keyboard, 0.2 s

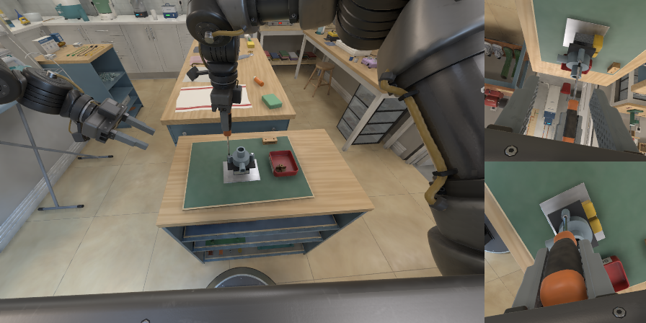R -49 304 412, -2 100 0, 11 0 99, 29. L -274 309 352, 75 66 3, -5 0 100, 52. Base. Head -2 50. Camera 568, 0 76 65, 100 0 0

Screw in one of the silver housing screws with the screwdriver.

R> s1 e25 x29
